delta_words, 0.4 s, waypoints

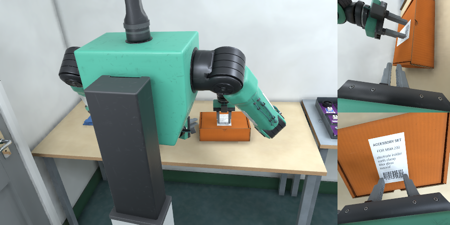R 223 821 1287, 0 100 -1, 99 0 -14, 47. L 65 790 1252, 62 19 76, -4 98 -21, 12. Base. Camera 925, -5 50 87, 100 9 0

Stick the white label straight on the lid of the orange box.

R down 13 near 1 tipaway 0 L right 1 away 1 B500500500
